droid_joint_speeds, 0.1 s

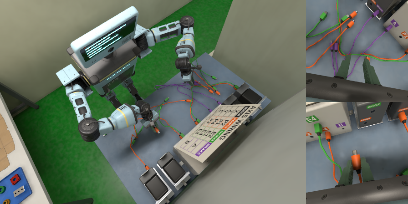R joints 122 17 -108 107 63 -74 97, 525 -31 133, 50 0 -86, 0 -100 0, 19. L joints 125 73 -103 129 67 -87 92, 448 377 172, 34 25 -91, 58 -82 0, 31. Torso joints 441. Base. Camera 800 -196 1198, -37 23 -90, 64 76 -7

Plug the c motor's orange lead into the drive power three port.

[0.00, 0.02, 0.00, 0.00, 0.00, 0.01, -0.01, 1.00, 0.00, -0.03, 0.00, -0.01, 0.00, -0.01, 0.01, 0.72, 0.000, -0.005, 0.136, 0.00]
